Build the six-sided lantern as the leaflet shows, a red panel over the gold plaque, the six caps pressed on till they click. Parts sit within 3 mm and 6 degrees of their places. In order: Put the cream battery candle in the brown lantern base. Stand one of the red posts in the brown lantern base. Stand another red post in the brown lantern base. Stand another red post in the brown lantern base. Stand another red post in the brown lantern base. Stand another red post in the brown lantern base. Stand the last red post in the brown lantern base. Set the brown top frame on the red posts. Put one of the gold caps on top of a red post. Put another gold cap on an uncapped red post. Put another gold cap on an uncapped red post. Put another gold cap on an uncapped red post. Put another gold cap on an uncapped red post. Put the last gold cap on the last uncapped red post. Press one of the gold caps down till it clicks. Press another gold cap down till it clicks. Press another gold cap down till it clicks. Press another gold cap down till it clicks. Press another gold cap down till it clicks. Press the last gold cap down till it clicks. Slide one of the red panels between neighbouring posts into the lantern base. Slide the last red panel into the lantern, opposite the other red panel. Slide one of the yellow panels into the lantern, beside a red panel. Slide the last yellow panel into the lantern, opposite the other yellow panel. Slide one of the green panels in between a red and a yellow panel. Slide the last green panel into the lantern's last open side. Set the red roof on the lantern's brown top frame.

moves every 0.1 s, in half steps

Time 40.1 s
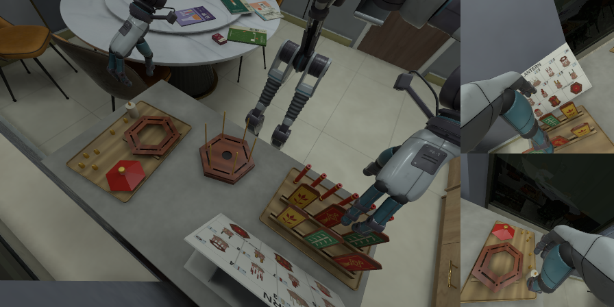C558 R434619397501600500424500435060t522518653i534598655m509599655e429559528 L581600291501600500557500582119t522514652i530370654m506370654e706558344

R463548508501522503500e498508493
R464546506502522501500t500510499i500495499m500494499
R464548506500524500500t500501500i500499500m501500500
R463552508499524502500m500501500
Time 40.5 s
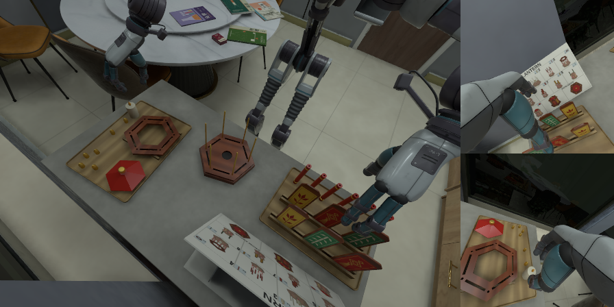C558 R426630398501600500413501450051t522523653i534594655m509594654e429561526 L581600290501600500557500582119t522514652i530370654m506370654e706558344

R463554508499522502500i500502500
R461552507499520502500m500501500
R463552508500518500500
R468548508502516501500
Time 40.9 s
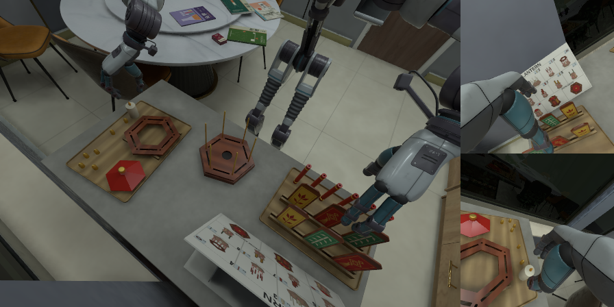C558 R419641400501600500407501462056t521520653i534596654m509596654e429565524 L581600291501600499557500582119t522514652i530370654m506370654e706558344

R475544506501512503500e498508489
R480534503499506502500
R486526503
R490518503
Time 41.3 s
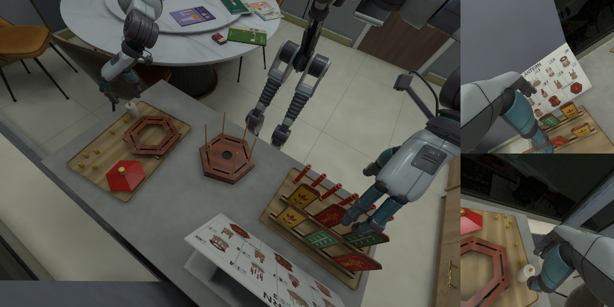C558 R415648400500600500406500466056t521520653i534596654m509596654e429567523 L581600290501600500557500582119t522514652i530370654m506370654e706559344

R496512501
hold
hold
R500500500
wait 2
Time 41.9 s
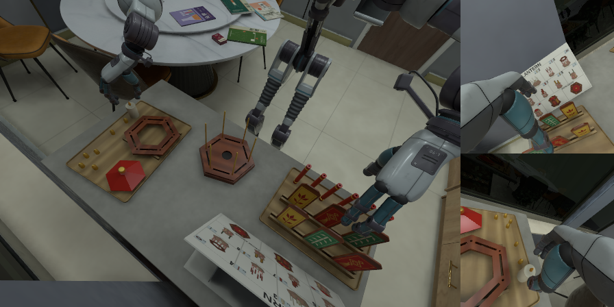C558 R414649400500600500406500466056t521520653i534596654m509596654e429567523 L581600290501600500557500582119t522514652i530370654m506370654e706559344

R499508502t500504500i500497500m500497500
R501518503t500506500i500495500m500495500
R501534503
R502546501500502500500t500502500i500499500m500499500
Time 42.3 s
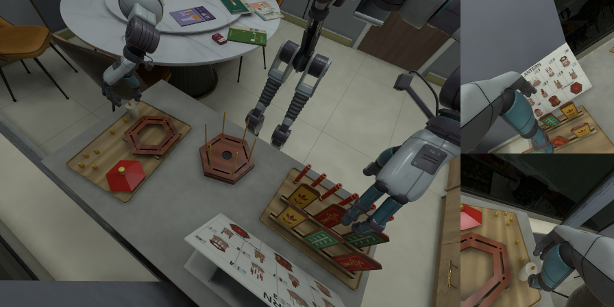C558 R415653401500600500406500466047t522525653i534591654m509592654e429568522 L581600291501600500557500582119t522514652i530370654m506370654e706559344

R502550501t500505499i500498500m500498500
R500544500t500500499i500501500m500499500
R500532500t500503500i500498500m500498500
R500522500t500498500i500499500
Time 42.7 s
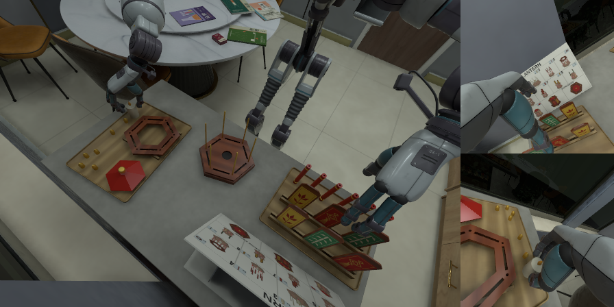C558 R415661401500600500406500467044t522527653i534591654m509591654e429572521 L581600290501600500557500582119t522514652i530370654m506370654e706559344

Ri500499500
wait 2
R500500500
hold
Rt500503500i500497500m500497500
Rt500504500i500496500m500495500
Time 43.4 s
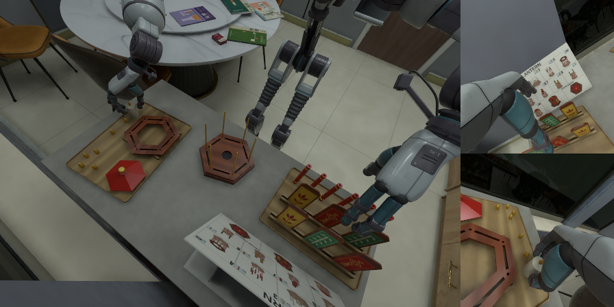C558 R415662401500600500406500467042t522526653i534589654m509589654e429572521 L581600291501600500557500582119t522514652i530370654m506370654e706559344

Ri500496500
Rt500503500i500496500m500495500
Rt500503500i500496500m500495500
Rt500503500i500496500m500495500
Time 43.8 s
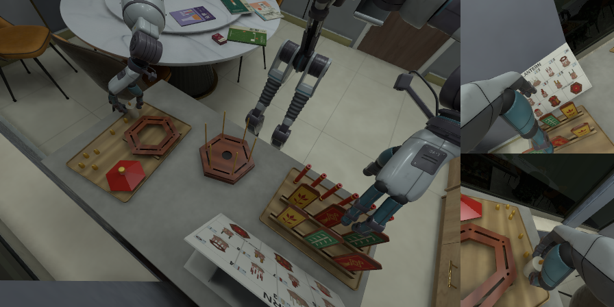C558 R415662401500600500406500467033t522530653i534584654m509583654e429572521 L581600291501600500557500582119t522514652i530370654m506370654e706559344

Rt500503500i500496500m500495500
Rt499500500i500501500m500499500
Rt500504499i500499499m500499499
Rt500508498i500498499m500498498
Rt501510498i499496499m500496498
Rt500508499
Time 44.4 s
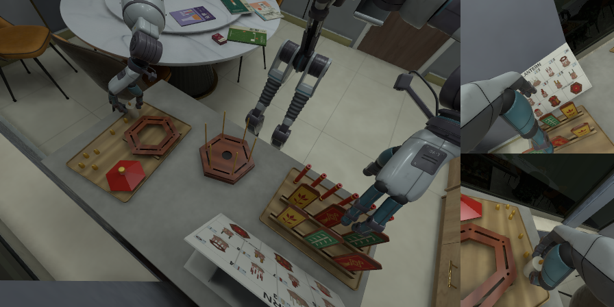C558 R415662401500600500406500467031t522531653i534583654m509582654e429572521 L581600291501600500557500582119t522514652i530370654m506370654e706559344

hold
hold
R500490500
R503478499
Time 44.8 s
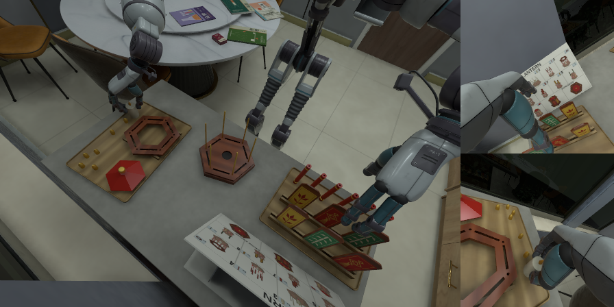C558 R415662401500600500406500467031t522531653i533583654m509582654e429572521 L581600291501600500557500582119t522514652i530370654m506370654e706559344

R516458491e497482497
R536446483
R558434470
R574434465
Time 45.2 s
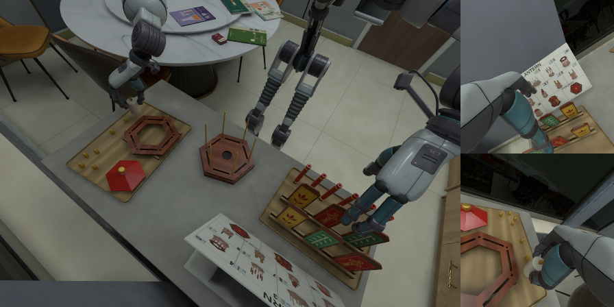C558 R421652398500600500406500467031t522531653i533583654m509582654e429569519 L581600291501600500557500582119t522514652i530370654m506370654e706558344

R583430458502502501500
R586432456e490492439
R588436455e491492431
R590438456501502498500e495496426
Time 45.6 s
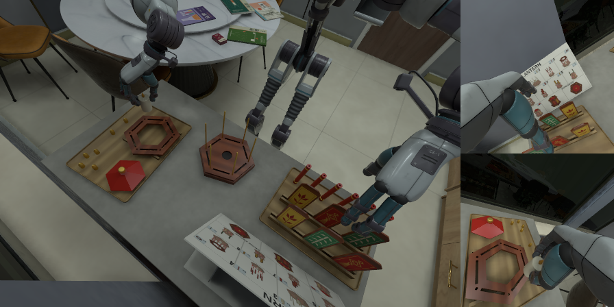C558 R438639390499600500405499468031t522531653i533583654m509582654e427569508 L581600291501600500557500582119t522514652i530370654m506370654e706559344

R592438452501504498500e496498416
R593442453e499496408
R593446453502502501500e503498401
R593446453502502501500e509500399
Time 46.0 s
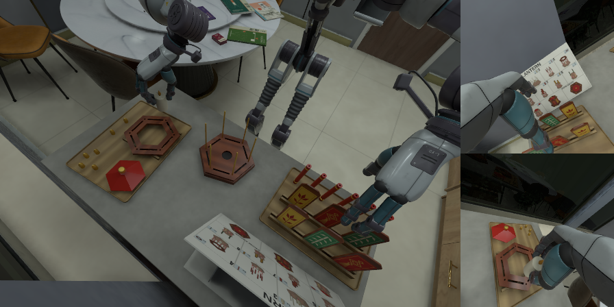C558 R456627381500600499405500470031t522531653i533583654m509582654e427568492 L581600291501600500557500582119t522514652i530370654m506370654e706559344

R596450451e513496392
R598452452500504500500e515476386
R599456450e516442383
R599458448e523412381
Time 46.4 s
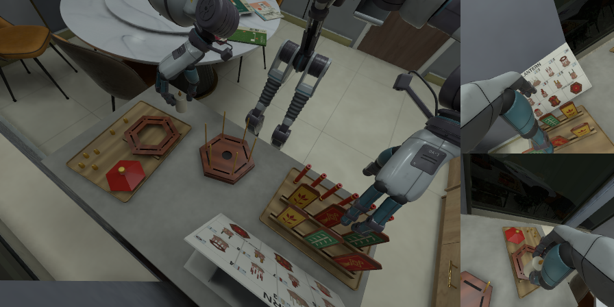C558 R475617372500600499404499472031t522531653i533583654m509582654e430563470 L581600291501600500557500582119t522514652i530370654m506370654e706559344

R601464449503502499500e532398380
R601468449e542392381
R603482450500504500500e556394380
R600492451e567398384
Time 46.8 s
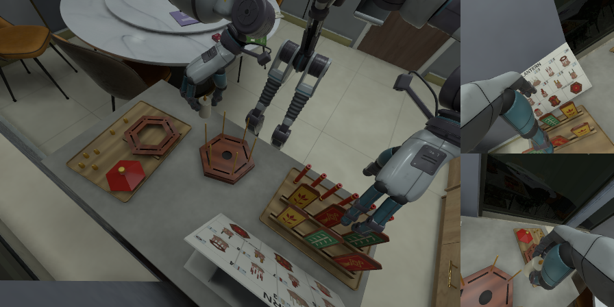C558 R496612362500600500404500473031t522531653i533583654m509582654e438543446 L581600291501600500557500582119t522514652i530370654m506370654e706558344

R591512454e574402395
R576534461e568436412
R554556473501502498500e550488433
R536572483e530534451
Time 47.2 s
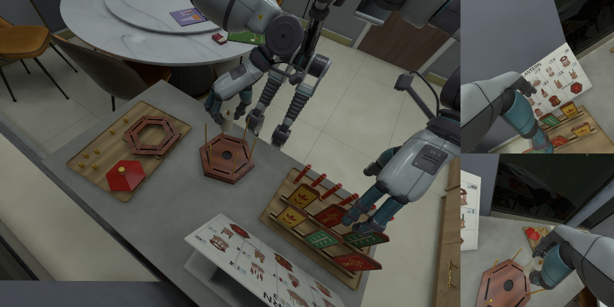C558 R512618354499600500403499475031t522531653i533583654m509582654e451530428 L581600290501600500557500582119t522514652i530370654m506370654e706558344

R516576491e515546471
R503572497e509544482
R500566500e503538491
R501568503e503542491
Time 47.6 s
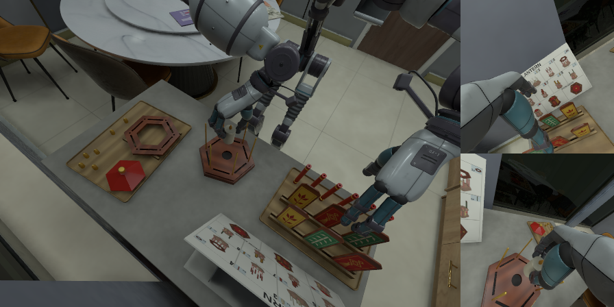C558 R514631353500600500403500475031t522531653i533583654m509582654e453539423 L580600290501600499557500582119t522514652i530370654m506370654e706558344

R500564500e503538492
R498566499
R498566499
R500562500
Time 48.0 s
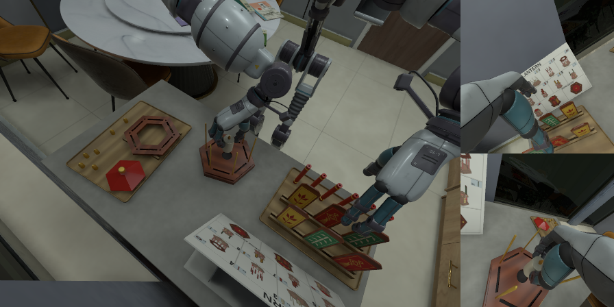C558 R514646353500600500403500475031t522531653i533583654m509582654e454547421 L581600290501600500557500582119t522514652i530370654m506370654e706558344

R499550502e507528492
R502532501
R500514500
R500508500
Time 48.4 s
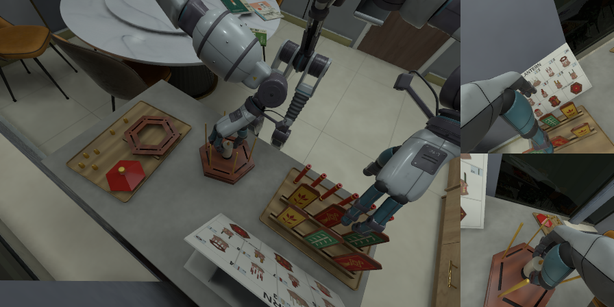C558 R514653353500600500403500475031t522531653i533583654m509582654e455552420 L581599290501600500557500582119t522514652i530370654m506370654e706558344

hold
R500500500
hold
Rt501508498
hold
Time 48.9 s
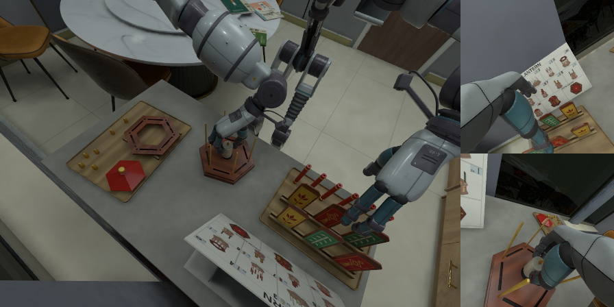C558 R514654353500600500403500475031t522531653i533583654m509582654e455552420 L581600290501600500557500582119t522514652i530370654m506370654e706558344

hold
R502502501
R504506501
R504508501
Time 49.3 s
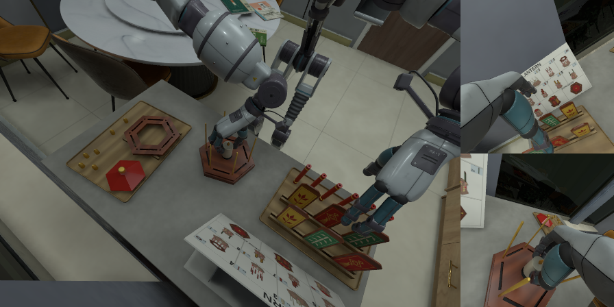C558 R514654353500600500403500475031t522532653i533583654m509582654e455552420 L581600291501600500557500582119t522514652i530370654m506370654e706558344

R504508501
R502510501
R502516501
R500518500
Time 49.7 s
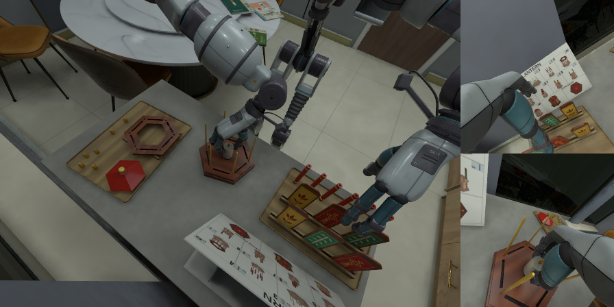C558 R515656354500600500403500475031t522532653i533583654m509582654e456554419 L581600291501600500557500582119t522514652i530370654m506370654e706558344

R500516500
R500510500
R500504500
hold
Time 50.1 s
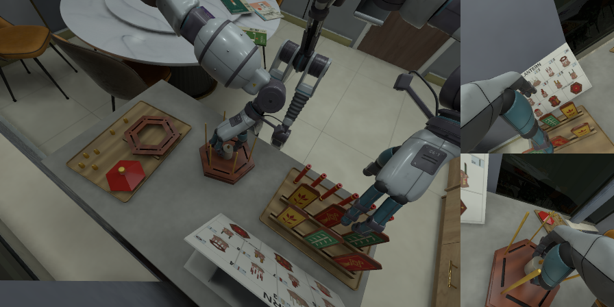C558 R515659354500600500403500475031t522532653i533583654m509582654e456556419 L581600290501600500557500582119t522514652i530370654m506370654e706558344

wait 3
Li501500500
Li502500500m502500500
Li503500500m503500500
Li503500500
hold
hold
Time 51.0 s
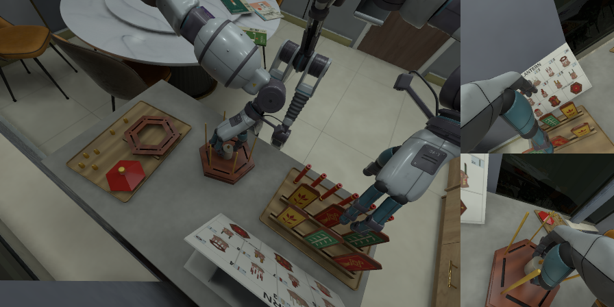C558 R515659354500600500403500475031t522532653i533583654m509582654e456556419 L581600291501600500557500582119t522514652i534371654m509370654e706558344

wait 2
Rt500504500i500498500m500498500 L499500502t500497501i500506501m500503500
R500498500t501500500i500499500m500499500 L501502504t500494501i500510501m500507500
Rt500499500i500501500m500501500 L499502508t500490501i500512500m500510500
L500504513t500489501i500511500m500511500
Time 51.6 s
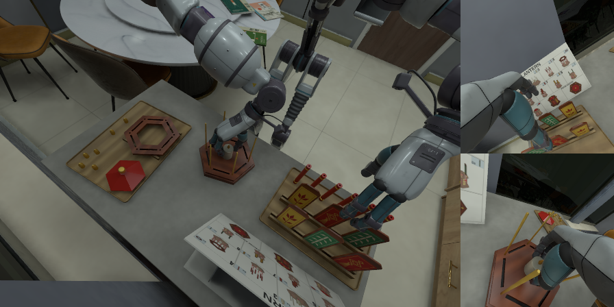C558 R515658354500600500403500475033t522530653i533584654m509583654e456556419 L581600292501600500557500582105t522506653i534383655m509378654e706558344

Rt500499500i500502500m500502500 L500506519t500489500i500510500m500511500
R500498500 L500508523t500489500i500510500m500511500
R500490500t500495500i500505500m500505500 L499512527t500489500i500511500m500511500
R500478500t500492500i500509500m500510500e500480500 L498514529t500489500i500511500m500511500
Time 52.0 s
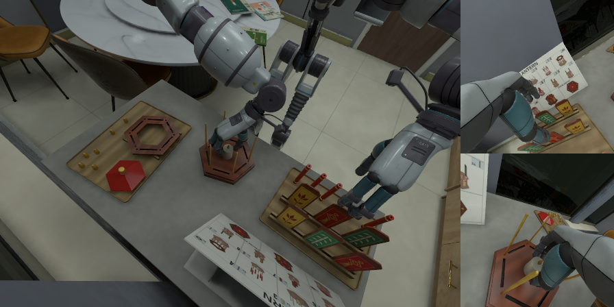C558 R515657354500600500403500475039t522527653i533587654m509586654e456555420 L581602296501600499557500582079t522492653i533395655m509392654e707558345

R500456500t499491500i500510500m500511500e497466501 L499520533t500489500i500511500m500512500
R500434500m500508500e494456506 L500522536t500490500i500511500m500512500
R502416501m500504500e492450510 L500528540t500491500i500511500m500512500
R502408501t500499500e491444514 L498524540t500491500i500505500m500511500
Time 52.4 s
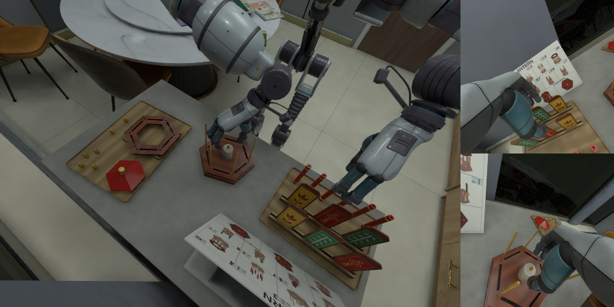C558 R515646354500600500403500475055t521520653i533596654m509596654e454547421 L580606303501600499557500582056t522482653i533407655m509404654e709559347

R500406500e493444513 L498528540t500491500i500505500m501505500
R497410503502498501500e492446516 L498532540t500502500i500501500m501500500
R485416514502494501500e480446533 L498532540t500495499i500506499m500503499
R469422527500486500500e465446557 L497530537t499500500i500501500m500502500
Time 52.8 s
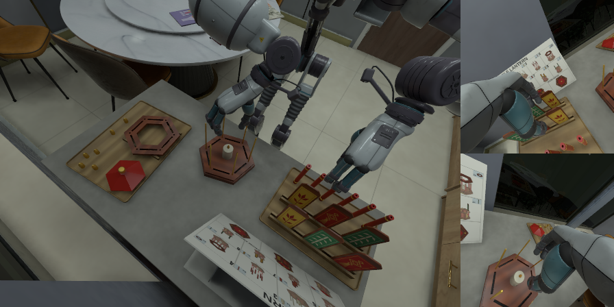C558 R513626355500600500404500472056t521520653i533596654m509596654e452536425 L580612311500600499557500582044t522476653i533413654m509410654e710559348

R446436549502478501500e445452589 L498534540t500499500m500501500
R430444560502470501500e435456615 L497532539t500490498i500503499m500504499
R421454567501466498500e430460641 L497532537t500498500i500499500m500501500
R423466568501462498500e436474649 L498536535t500496500i500501500m500502500
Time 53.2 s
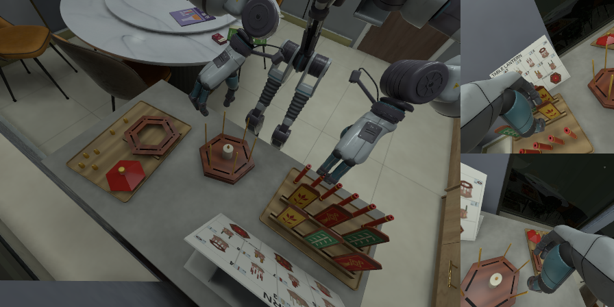C558 R499615367500600500412500453056t521520653i533596654m509596654e440527446 L580619319500600499557500582036t521470653i533414654m509413654e711561348

R425472567501462498500e442486657 L501538534t500503501i500497501m500498501
R428478564501462498500e452500659 L501538534
R429482562500462500500e462504660 L500538530t500501500
R432486560500462500500 L499536527
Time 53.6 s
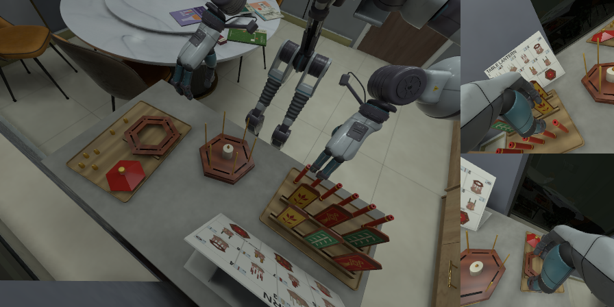C558 R485611379499600500428499430056t521520653i533596654m509596654e430526478 L580626325500600499557500582040t521472653i533412655m509412655e711563349

R432488560501462498500 L498534523
R429492562501462498500e492526665 L499532521
R427492563501462498500 L499526515
R426494565501460498500 L500522511
